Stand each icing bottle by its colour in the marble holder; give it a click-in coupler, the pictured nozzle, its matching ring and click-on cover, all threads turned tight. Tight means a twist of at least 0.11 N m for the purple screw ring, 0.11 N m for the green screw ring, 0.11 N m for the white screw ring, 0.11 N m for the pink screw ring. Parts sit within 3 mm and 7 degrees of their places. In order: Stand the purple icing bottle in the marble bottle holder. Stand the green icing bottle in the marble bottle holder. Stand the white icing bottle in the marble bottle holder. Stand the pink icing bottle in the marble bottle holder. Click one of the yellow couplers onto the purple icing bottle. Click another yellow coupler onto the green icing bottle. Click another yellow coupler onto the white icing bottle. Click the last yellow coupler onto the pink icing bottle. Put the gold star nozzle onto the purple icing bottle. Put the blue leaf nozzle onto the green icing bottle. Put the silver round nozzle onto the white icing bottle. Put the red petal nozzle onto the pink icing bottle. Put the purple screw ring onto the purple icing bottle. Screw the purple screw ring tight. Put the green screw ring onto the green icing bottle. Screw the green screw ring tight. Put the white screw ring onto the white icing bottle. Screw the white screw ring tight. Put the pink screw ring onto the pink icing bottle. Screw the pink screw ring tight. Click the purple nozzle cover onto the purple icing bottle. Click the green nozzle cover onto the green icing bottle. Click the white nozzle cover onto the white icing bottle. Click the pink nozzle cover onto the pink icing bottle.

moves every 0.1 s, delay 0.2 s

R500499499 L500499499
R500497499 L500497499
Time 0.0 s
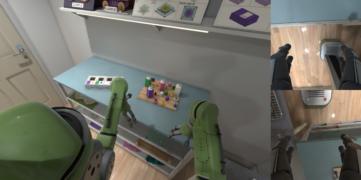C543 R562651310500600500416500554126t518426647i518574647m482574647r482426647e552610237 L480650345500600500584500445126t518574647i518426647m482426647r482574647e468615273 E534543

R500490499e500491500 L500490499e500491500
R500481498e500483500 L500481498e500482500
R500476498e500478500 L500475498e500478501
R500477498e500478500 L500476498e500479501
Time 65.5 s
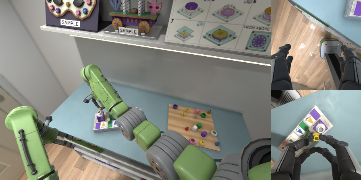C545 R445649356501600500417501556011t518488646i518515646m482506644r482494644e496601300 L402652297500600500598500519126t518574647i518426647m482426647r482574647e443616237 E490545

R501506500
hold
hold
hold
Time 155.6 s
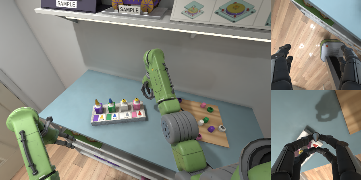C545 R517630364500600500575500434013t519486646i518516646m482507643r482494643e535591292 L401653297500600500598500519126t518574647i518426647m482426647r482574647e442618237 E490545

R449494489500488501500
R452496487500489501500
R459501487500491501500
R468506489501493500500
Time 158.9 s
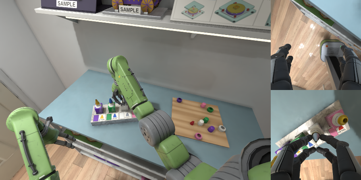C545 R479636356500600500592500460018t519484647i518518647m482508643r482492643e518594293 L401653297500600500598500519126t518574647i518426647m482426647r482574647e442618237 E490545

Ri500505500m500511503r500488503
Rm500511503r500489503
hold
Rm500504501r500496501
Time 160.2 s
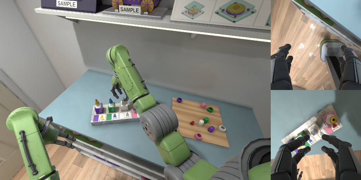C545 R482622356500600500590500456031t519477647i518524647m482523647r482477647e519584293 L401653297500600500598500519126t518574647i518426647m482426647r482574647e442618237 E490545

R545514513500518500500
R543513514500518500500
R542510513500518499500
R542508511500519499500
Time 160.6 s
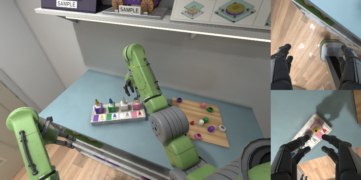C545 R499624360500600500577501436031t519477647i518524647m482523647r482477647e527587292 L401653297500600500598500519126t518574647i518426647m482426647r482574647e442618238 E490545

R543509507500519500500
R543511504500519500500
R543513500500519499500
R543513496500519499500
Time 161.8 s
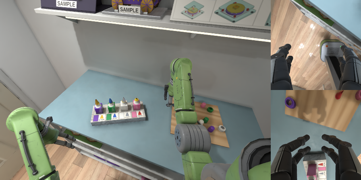C545 R553640359500600500503500400031t519477647i518524647m482523647r482477647e549603286 L401653297500600500598500519126t518574647i518426647m482426647r482574647e442618237 E490545

R540514477499518500500
R539514476500518500500
R534514476500516499500
R528514478500513499500e505509485
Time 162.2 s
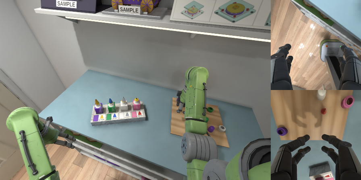C545 R570646351499600500475500403031t519477647i518524647m482523647r482477647e555609280 L401653297500600500598500519126t518574647i518426647m482426647r482574647e442618238 E490545

R521515483499510499500e503505488
R513514489500506500500e502504492
R506510494500503500500
hold
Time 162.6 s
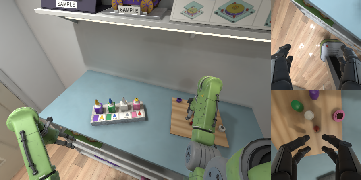C545 R583653342500600500456500410031t519477647i518524647m482523647r482477647e557613274 L401653297500600500598500519126t518574647i518426647m482426647r482574647e441618238 E490545

hold
hold
hold
hold
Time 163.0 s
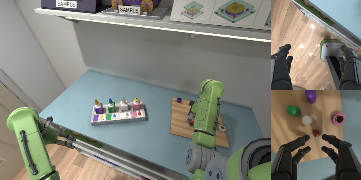C545 R585656341500600500453500412031t519477647i518524647m482523647r482477647e557614272 L401653297500600500598500519126t518574647i518426647m482426647r482574647e442618238 E490545

R499500499
hold
R499499499
R499499499
hold
R500501499
R499506500
R499512501
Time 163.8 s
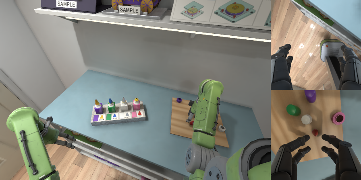C545 R584656341500600500453500411031t519477647i518524647m482523647r482477647e557615272 L401653297500600500598500519126t518574647i518426647m482426647r482574647e442618238 E490545

R499517501
R500519500
R500517498
R500512498
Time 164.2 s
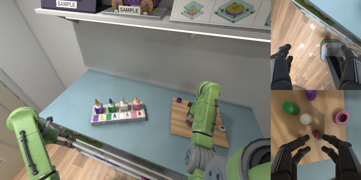C545 R584661342500600500453500412031t519477647i518524647m482523647r482477647e557618272 L401653297500600500598500519126t518574647i518426647m482426647r482574647e442618238 E490545

hold
R500501499
hold
hold
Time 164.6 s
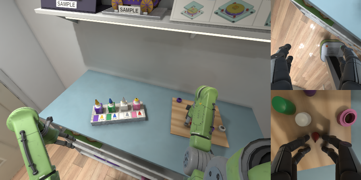C545 R584666342500600500453500411031t519477647i518524647m482523647r482477647e557621272 L401653297500600500598500519126t518574647i518426647m482426647r482574647e442618238 E490545

Rt500505500i500494500m500495500r500505500
hold
Rt500505500m500495500r500505500
Rt500505500i500494500m500495500r500505500
Rt500505500i500495500m500495500r500505500
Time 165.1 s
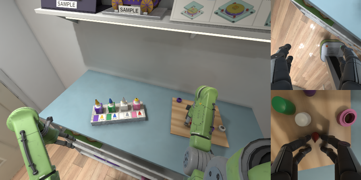C545 R584666342500600500453500412023t519481647i518520647m482519647r482480647e557621272 L401653297500600500598500519126t518574647i518426647m482426647r482574647e442618238 E490545

Rt500502499i500497499m500497499r500503499
Rt500505498i500492497m500493497r500507497
Rt500508497i500487495m500489496r500511496
R500494500t500509497i500487495m500489496r500511496
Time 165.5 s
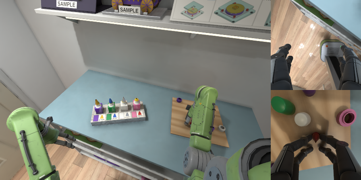C545 R584666342500600500453500412017t519484647i518517647m482515646r482485646e557621272 L401653297500600500598500519126t518574647i518426647m482426647r482574647e442618238 E490545

R499484500t500509496i500487495m500492497r500508497
R492476501501498500500t500510496i500486495m500495498r500505498
R480473504500496500500
R468475508500493500500t500509497
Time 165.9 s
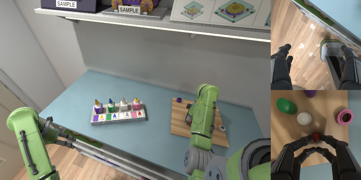C545 R584663342500600500453500412014t519485646i518515646m482506643r482493643e557619272 L401653297500600500598500519126t518574647i518426647m482426647r482574647e441618238 E490545

R458478513500491500500
R453482517500489500500
R452482519500488500500
R452482518500488500500
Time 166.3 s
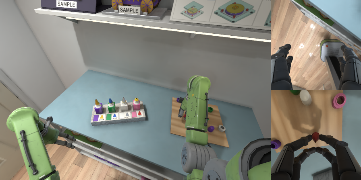C545 R568652346500600500464500407014t519485646i518515646m482506643r482493643e553614274 L401653297500600500598500519126t518574647i518426647m482426647r482574647e442618238 E490545

R453482518500488501500
R452482518500488501500
R452481518501488501500
R452481516501488501500
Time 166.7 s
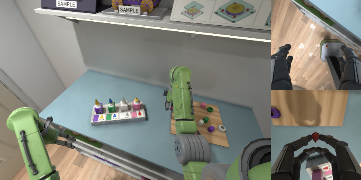C545 R548645354501600500481500402014t519485646i518515646m482506643r482493643e548608280 L401653297500600500598500519126t518574647i518426647m482426647r482574647e442618238 E490545

R452479514501488501500
R452478511501488500500
R452477508500488500500
R452478504500489501500e479476511 Le500501501
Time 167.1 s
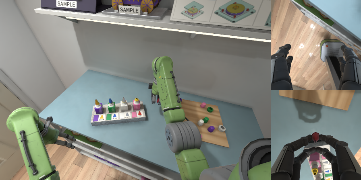C545 R527636361500600500499500400014t519485646i518515646m482506643r482493643e540601288 L401653297500600500598500519126t518574647i518426647m482426647r482574647e442618237 E490545

R452480501501489501500
R457487498501490501500
R464498496500492501500
R474506495500494501500
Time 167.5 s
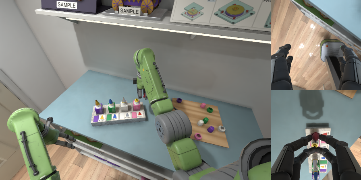C545 R506629363501600501516500401014t519485646i518515646m482506643r482493643e531592293 L401654297500600500598500519126t518574647i518426647m482426647r482574647e442619237 E490545

R485511496e493506499 Le499501501
R493510497e497505498
Re499503499
R501500499
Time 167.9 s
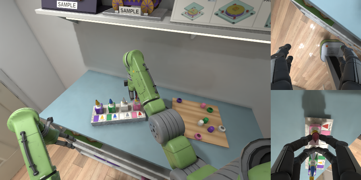C545 R496632361500600500523500403014t519485646i518515646m482506643r482493643e526592293 L401654297500600500598500519126t518574647i518426647m482426647r482574647e442619237 E490545

hold
R501500499500499500500
hold
hold
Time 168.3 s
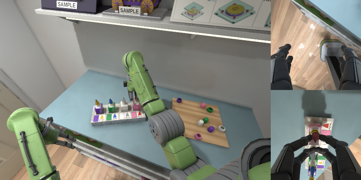C545 R495632361500600500523500403014t519485646i518515646m482506643r482493643e525593293 L401654297500600500598500519126t518574647i518426647m482426647r482574647e442619238 E490545

R502500501
R503502502
R502504501
R501507500
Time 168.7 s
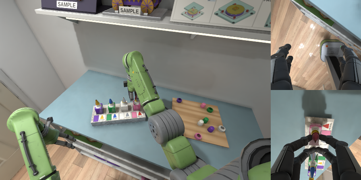C545 R496633362500600500524500403014t519485646i518515646m482506643r482493643e525593294 L401654297500600500598500519126t518574647i518426647m482426647r482574647e442619238 E490545

R501508499
R501507499
R501505499
hold
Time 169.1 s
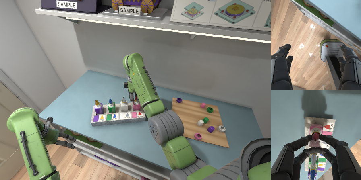C545 R496636362500600500524500403014t519485646i518515646m482506643r482493643e525595294 L401654297500600500598500519126t518574647i518426647m482426647r482574647e442619237 E490545

hold
Rt500508497i500490497m500497499r500503499
Rt500503499i500497499m500499500r500501500
Rt500499500i500501500m500501500r500499500
Rt500498500m500501500r500499500
Rt500498500i500501500m500502500r500498500
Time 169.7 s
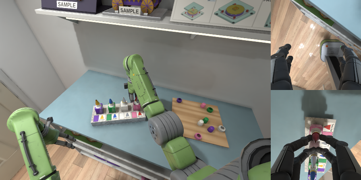C545 R496637362500600500524500403014t519485646i518516647m482506643r482493643e525596294 L401654297500600500598500519126t518574647i518426647m482426647r482574647e442619238 E490545

Rt500497500i500502500m500503500r500497500
Rt500495500i500506500m500508501r500492501
Rt500494500i500507500m500512502r500488502
Rt500495500i500505500m500512502r500488502
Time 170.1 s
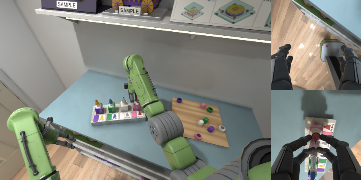C545 R496637362500600500524500403020t519482647i518518647m482509644r482491644e525596294 L401654297500600500598500519126t518574647i518426647m482426647r482574647e442619238 E490545

Rm500509502r500491502
hold
Rm500503501
R500497499
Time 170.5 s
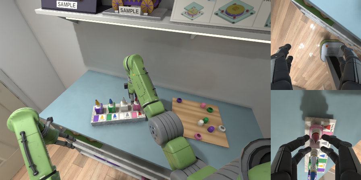C545 R496637362500600500524500403031t519476647i518524647m482521646r482478646e525596294 L401654297500600500598500519126t518574647i518426647m482426647r482574647e442619238 E490545

R501489499r500499500
R502480499m500501500
R509473501500498500500
R517472504500495500500
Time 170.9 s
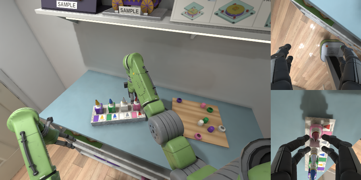C545 R496634362500600500524500403031t519476647i518524647m482523647r482477646e525595294 L401654297500600500598500519126t518574647i518426647m482426647r482574647e442619237 E490545

R529484507500490500500
R540500510500487500500
R546512512500484500500e519508505
R549517512500483500500
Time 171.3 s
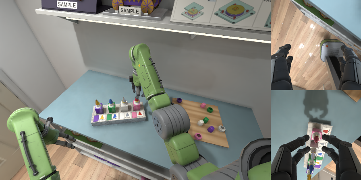C545 R505626365500600500534500406031t519476647i518524647m482524647r482476646e529587295 L401654297500600500598500519126t518574647i518426647m482426647r482574647e442619238 E490545

R549519512500482500500
R548519513501482499500
R548520512501481499500
R548520512500481500500e519510509
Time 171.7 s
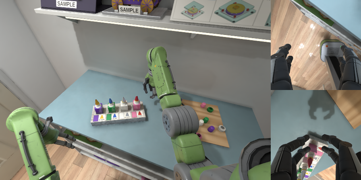C545 R525633371499600500557500418031t519476647i518524647m482524647r482476646e537589297 L401653297500600500598500519126t518574647i518426647m482426647r482574647e442619237 E490545

R548519512500481500500e520510511
R548519513501482500500
R548519512501482500500
R548519512501482499500
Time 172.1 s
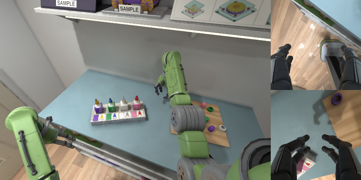C545 R546640377499600499578500437031t519476647i518524647m482524647r482476646e545592301 L401652297500600500598500519126t518574647i518426647m482426647r482574647e442618238 E490545

R546518512501483499500
R543518511501484500500
R538516509501486500500
R531512508501489499500
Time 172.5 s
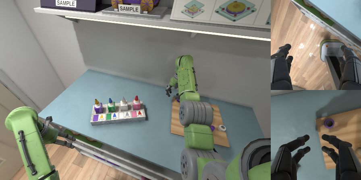C545 R566649383499600499591500459031t519476647i518524647m482524647r482476646e554593306 L401652297500600500598500519126t518574647i518426647m482426647r482574647e442618237 E490545

R523508506501493499500
R515505503501495500500
R507502501
hold
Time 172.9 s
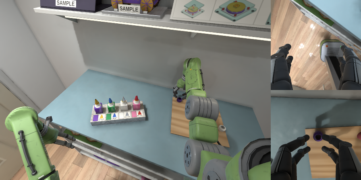C545 R578654386499600500596500473031t519476647i518524647m482524647r482476646e561591311 L401652297500600500598500519126t518574647i518426647m482426647r482574647e441618237 E490545

hold
hold
R500506498500500499500e499507500
R500513497
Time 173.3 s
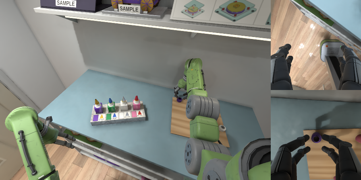C545 R579655387499600500597501475031t519476647i518524647m482524647r482476646e562591311 L401652297500600500598500519126t518574647i518426647m482426647r482574647e442618237 E490545

R500518497
R500518499
R500516499
R500511499
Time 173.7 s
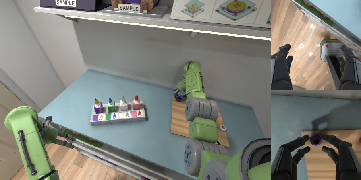C545 R579660386500600500597500475031t519476647i518524647m482524647r482476646e562594311 L401652297500600500598500519126t518574647i518426647m482426647r482574647e441617237 E490545

R499505498
R499501498
hold
hold
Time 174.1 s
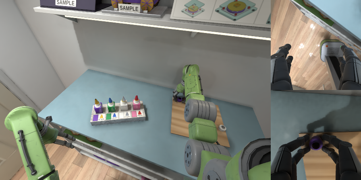C545 R579665386500600500597500475031t519476647i518524647m482524647r482476646e562597311 L401652297500600500598500519126t518574647i518426647m482426647r482574647e441617237 E490545

Rt500506500i500494500m500495500r500505500
Rt500511500i500489500m500489500r500511500
Rt500503499i500495499m500495499r500504499
Rt500501500i500499500m500499500r500501500
Rt500501500i500496500m500499500r500500501
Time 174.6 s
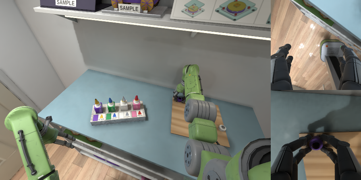C545 R579665386500600500597500475018t519483647i518517647m482518647r482482646e562597311 L401652297500600500598500519126t518574647i518426647m482426647r482574647e441617237 E490545

Rt500506499i500493498m500493498r500507498
Rt500510497i500487496m500487496r500513496
Rt500512495i500484493m500483493r500517493
R499494499t500510496
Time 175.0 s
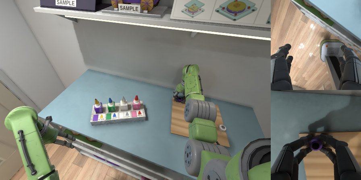C545 R579665386500600500597500475014t519485646i518514646m482516646r482483646e562597311 L401652297500600500598500519126t518574647i518426647m482426647r482574647e441617237 E490545

R499485498e499498501
R493476497500499500500e496498499
R482472495500496500500e491498496
R469472493500494500500e485495494 Le499501501
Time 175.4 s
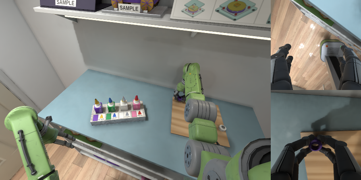C545 R579661386500600500597500475004t520491644i518511645m482514645r482484646e562596311 L401651297500600500598500519126t518574647i518426647m482426647r482574647e441617237 E490545

R459475492500492500500
R453477492499491500500
R451479492499490500500
R451479492499490500500
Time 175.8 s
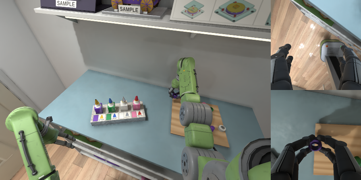C545 R565651384500600501599500484003t520491644i518510645m482514645r482483646e556596307 L401652297500600500598500519126t518574647i518426647m482426647r482574647e441618237 E490545

R451479493500490500500
R452479493500490501500e479495499
R452479493499489501500
R452479494499489500500
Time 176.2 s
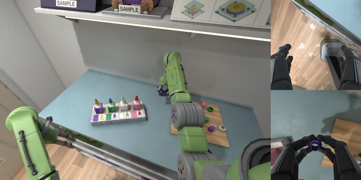C545 R544641381501600501600499499003t520492644i518510644m482514645r482483646e546593304 L401652297500600500598500519126t518574647i518426647m482426647r482574647e442618237 E490545

R451478494500489500500
R452479494500489501500
R452478494500489501500
R452479493500489500500e477490505
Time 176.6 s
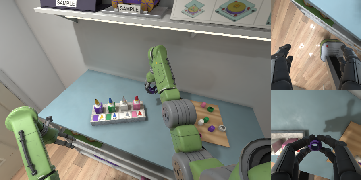C545 R523632378501600500599499516002t520492644i518510644m482514645r482483646e537589304 L401652297500600500598500519126t518574647i518426647m482426647r482574647e442618237 E490545

R451482492500489500500
R451485492500489501500
R450490491500489501500
R449494489500488501500
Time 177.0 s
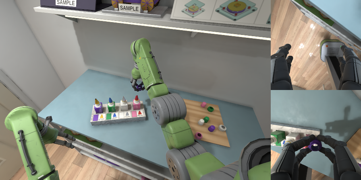C545 R502624375501600500595499532002t520492644i518510644m482514645r482483646e527583304 L401652297500600500598500519126t518574647i518426647m482426647r482574647e442617237 E490545

R449496488500488500500
R451497487500489500500
R452499486500489501500
R452498485500489501500
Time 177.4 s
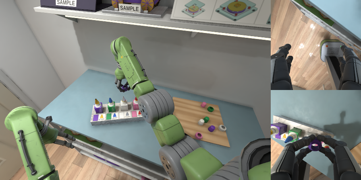C545 R480622371501600500588499548002t520492644i518510644m482514645r482483646e516579305 L401652297500600500598500519126t518574647i518426647m482426647r482574647e442617237 E490545

R452495483500489501500
R454493482501489501500
R456494480501490501500
R461498481500492501500
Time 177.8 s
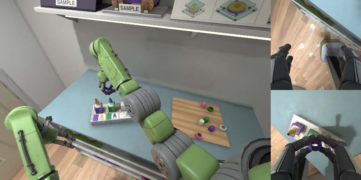C545 R459620364501600500579500562002t520492644i518510644m482514645r482483646e505575304 L401652297500600500598500519126t518574647i518426647m482426647r482574647e442617237 E490545

R469504483500493501500
R478509487500495501500
R488511492500497501500
R495509495
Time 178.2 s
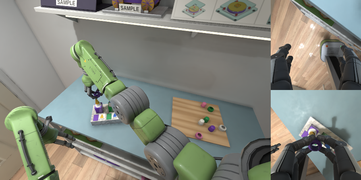C545 R443621356500600500571500571002t520492644i518510644m482514645r482483646e495573301 L402652297500600500598500519126t518574647i518426647m482426647r482574647e442617238 E490545

hold
hold
hold
R502502501498500498500
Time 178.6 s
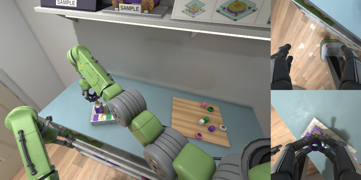C545 R440624355500600500569500572002t520492644i518510644m482514645r482483646e493575300 L402652297500600500598500519126t518574647i518426647m482426647r482574647e442617237 E490545

R503506503495500496500
R503513502
R502519500
R502519498e500517501
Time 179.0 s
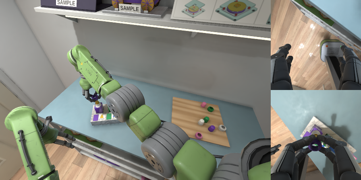C545 R441626356504600495569501572002t520492644i518510644m482514645r482483646e492572302 L401652297500600500598500519126t518574647i518426647m482426647r482574647e442617238 E490545

R502515498e500514501
R502513498e500510501
R502510498500503500500e500509501 Le499499501
R502506498500523500500
